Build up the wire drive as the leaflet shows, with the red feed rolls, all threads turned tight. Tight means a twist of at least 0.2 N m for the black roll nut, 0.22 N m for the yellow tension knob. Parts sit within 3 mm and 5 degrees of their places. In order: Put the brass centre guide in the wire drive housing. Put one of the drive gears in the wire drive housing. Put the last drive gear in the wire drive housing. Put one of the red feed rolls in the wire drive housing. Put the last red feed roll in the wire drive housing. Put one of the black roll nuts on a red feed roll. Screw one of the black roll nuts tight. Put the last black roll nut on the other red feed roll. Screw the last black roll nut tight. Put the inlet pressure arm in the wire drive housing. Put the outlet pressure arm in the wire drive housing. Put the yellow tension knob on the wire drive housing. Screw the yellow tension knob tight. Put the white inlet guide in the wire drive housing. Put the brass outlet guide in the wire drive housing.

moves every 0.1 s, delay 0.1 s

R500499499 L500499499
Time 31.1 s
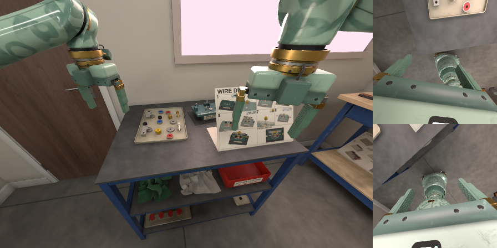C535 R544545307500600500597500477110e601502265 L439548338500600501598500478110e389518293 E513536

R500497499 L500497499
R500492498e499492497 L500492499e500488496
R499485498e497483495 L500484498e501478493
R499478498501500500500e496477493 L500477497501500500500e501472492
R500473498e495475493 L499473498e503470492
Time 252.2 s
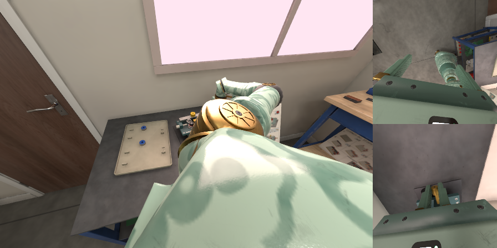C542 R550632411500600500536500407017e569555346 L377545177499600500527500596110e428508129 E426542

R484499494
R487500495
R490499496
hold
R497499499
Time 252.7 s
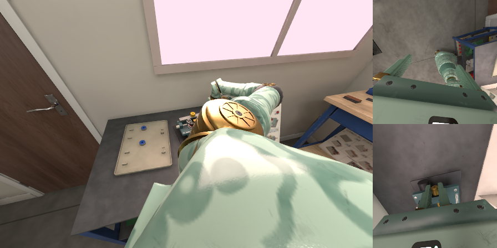C542 R543632409499600499536499407017e569555345 L377545177499600500527500596110e428508129 E426542

hold
hold
R497499499500500501510
R497499499500500501509
hold
R501500500500500500500
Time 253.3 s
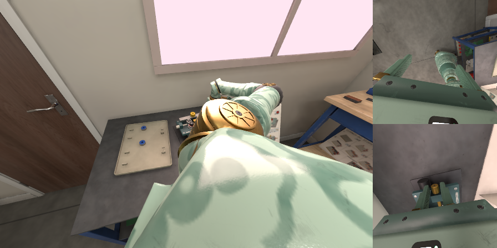C542 R543632409499600499536500407026e569555345 L377545177499600500527500596110e428508129 E426542

hold
hold
hold
R500489499
R500478499
R500465496
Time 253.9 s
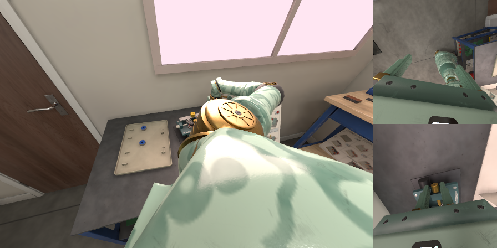C542 R543629409499600499536500407026e569554345 L377545177499600500527500596110e428508129 E426542

R498457492500500500540e510482493
R497454485500500500540e513482489
R496456478499500500540e515481485
R494459472499500500540e516481482
R494463470499500500540e514483483
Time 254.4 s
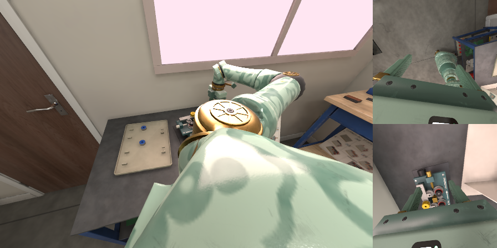C542 R541607402499600500536500407081e576545340 L377545177499600500527500596110e428508129 E426542

R495471474499500500514
R496480480
R498490489
hold
hold
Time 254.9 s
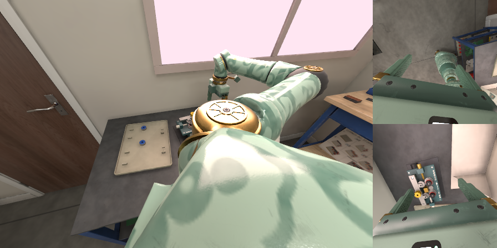C542 R539596392499600499536500407110e581538333 L377545177499600500527500596110e428508129 E426542

R500500500500500500500
hold
hold
hold
hold
hold
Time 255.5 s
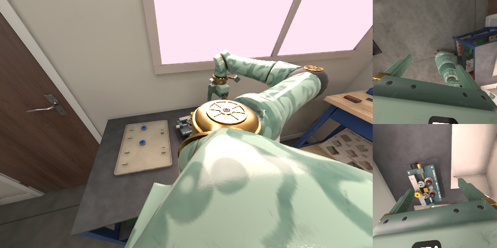C542 R539596392499600499536500407110e581538333 L377545177499600500527500596110e428508129 E426542

hold
hold
hold
hold
hold
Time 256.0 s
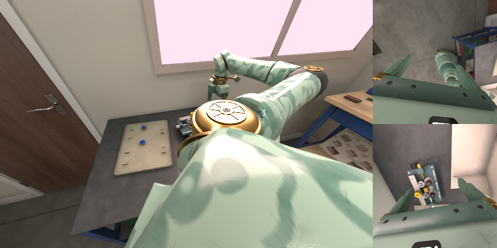C542 R539596392499600499536500407110e581538333 L377545177499600500527500596110e428508129 E426542

done
